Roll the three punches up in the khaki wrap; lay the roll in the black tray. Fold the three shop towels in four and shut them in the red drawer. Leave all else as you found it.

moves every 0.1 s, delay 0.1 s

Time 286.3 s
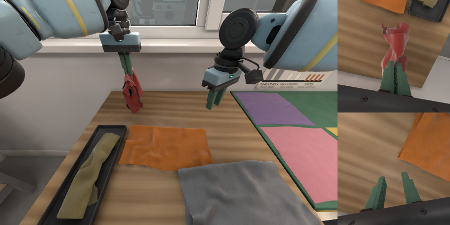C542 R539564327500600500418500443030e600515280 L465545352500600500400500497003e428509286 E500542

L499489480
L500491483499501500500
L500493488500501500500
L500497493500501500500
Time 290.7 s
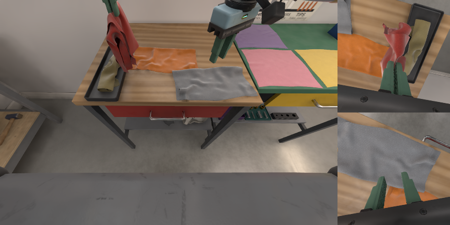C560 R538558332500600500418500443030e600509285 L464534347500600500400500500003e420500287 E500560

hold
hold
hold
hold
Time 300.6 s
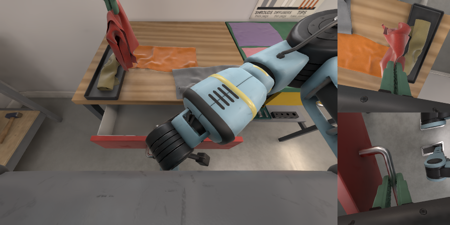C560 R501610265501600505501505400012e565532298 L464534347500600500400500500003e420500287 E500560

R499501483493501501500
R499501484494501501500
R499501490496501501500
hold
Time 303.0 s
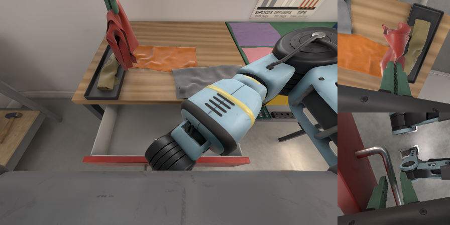C560 R501610249500599487500487401025e563537298 L464534347500600500400500500003e420500287 E500560

R502485499498500500500
R502480500497500500503
R503477500497501500500
R505476500496502499500
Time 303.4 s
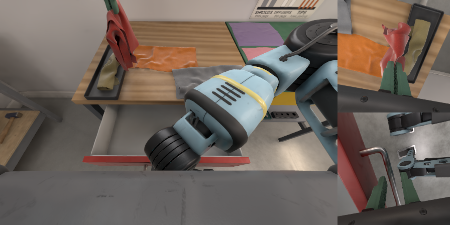C560 R503600249500599483499483401028e567533298 L464534347500600500400500500003e420500287 E500560

R508476501495503499500
R511475503495505499504
R513478504497506499500 L500500498
R514482506499507499500 L500500496
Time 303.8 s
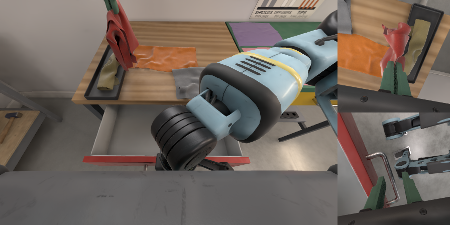C560 R507591250500598478492478403032e575528297 L464534347500600500400500500003e420500287 E500560

R515484512499508498500 L500499491
R517485517499510497504e525487492 L499498485
R518487521500512497500 L499498479
R518488524500513497500 L498498475499500500500
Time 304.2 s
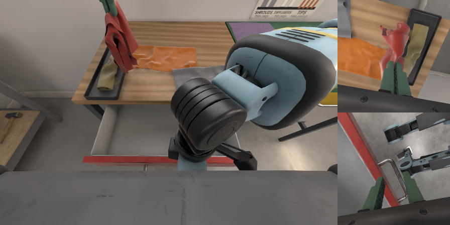C560 R515584258500597477475478406036e587523294 L464533339500600500400500500003e414499285 E500560

R518488526500513497500 L498499473
R518487527501514497504 L498499471e480495489
R519486530501515496500 L499498469e481494488
R520485533502516496500 L498498469499500499500e482495489
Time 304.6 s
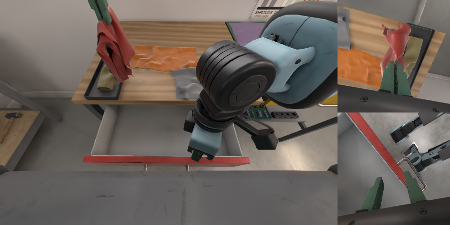C560 R522579269499598478456480412040e599520289 L463533328500600500400500500003e405497280 E500560

R520485537503517496500 L498499470
R519486538504517496504 L497500472498500500500
R518488539504518496500 L496500471
R517489539505518497500e510491491 L496500469498500500500
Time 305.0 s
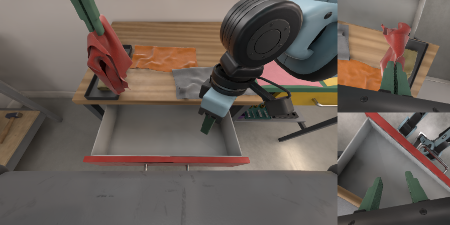C560 R531573286500599483434487426044e607518284 L462533315500600498400500500003e398496276 E500560

R515493538505517497500e508492493 L495500467497500500500
R513496536504517498500 L494501467497500500500
R511499536504517498500 L494502469497500500500e485508493
R510500536504517498500 L494502472e487509495
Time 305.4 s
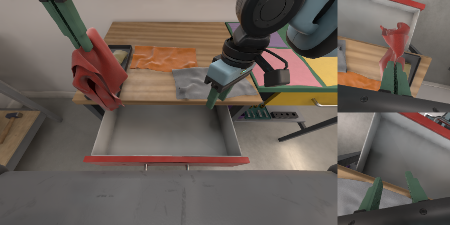C560 R536571302499599489416494446044e609516282 L459533301500600495400500500003e391497271 E500560

R510501537504517498500 L494502477498501500500e489506495
R509500537504517498500 L494503482
R508501535504516499500 L495509486
R507501534504516499503 L495515489
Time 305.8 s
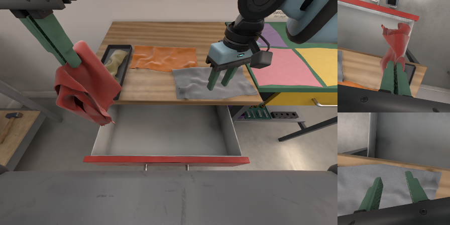C560 R540571318500600495405498468044e608516283 L457536292500600493400500501003e387500269 E500560

R507501531503515499500e493498504 L495521491
R506501528503513500500e494497503 L495525492501500500500
R504500523503510500500 L496523494
R503500517503508500500 L497517496
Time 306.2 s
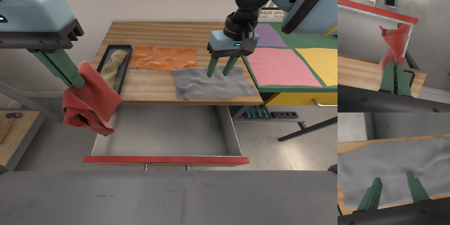C560 R543572331500600499401500489047e605516285 L454546289500600494400500500003e382504268 E500560

R502500509 L498509498
L500503499
R500500500500500500500
hold
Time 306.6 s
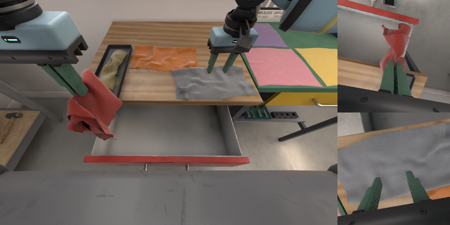C560 R543572332500600500400500491047e604516285 L454548288500600494400500500003e382506268 E500560

hold
L500500500501500500500
hold
hold
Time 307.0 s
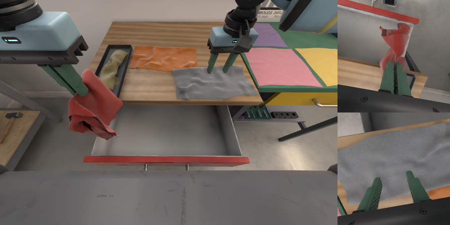C560 R543572332500600500400500491047e604516285 L454548288500600495400500500003e381506267 E500560

hold
hold
hold
hold
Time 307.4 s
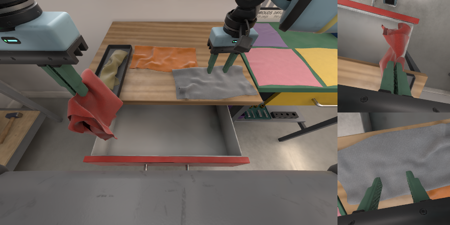C560 R543572332500600500400500491047e604516285 L454548288500600495400500500003e381506267 E500560

hold
hold
hold
hold
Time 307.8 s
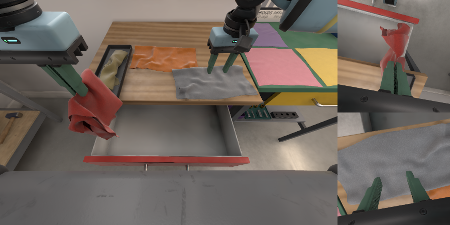C560 R543572332500600500400500491047e604516285 L454548288500600495400500500003e381506267 E500560

hold
hold
hold
L510504500
L520508500
